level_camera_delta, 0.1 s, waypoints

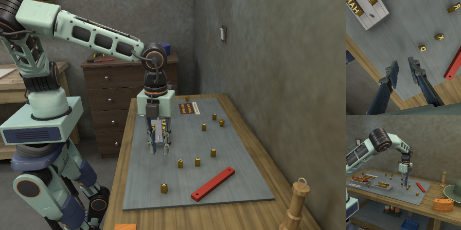R -55 430 653, 0 100 1, 97 1 -24, 28. Base. Camera 517, -1 44 90, 100 3 0

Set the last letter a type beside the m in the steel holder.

R515504420499512500500 B500500500
